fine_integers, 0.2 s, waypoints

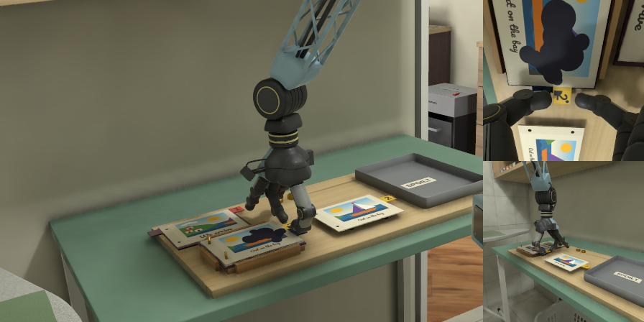R 474 484 39, 0 -1 -100, 93 36 -1, 32, tips 0 -29 157, 30 125 157, 0 27 160, -30 123 159. Camera -702 654 574, 95 -6 -31, -10 -99 -9
47413,48380,3929,-17784,-25889,106,3203,0,-2874,15744,3034,12457,15708,0,2659,16010,-3034,12271,15884

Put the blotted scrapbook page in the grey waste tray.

47421,48400,3893,-17802,-25892,84,2737,0,-2572,15841,3034,12488,15732,0,2259,16010,-3034,12516,15645
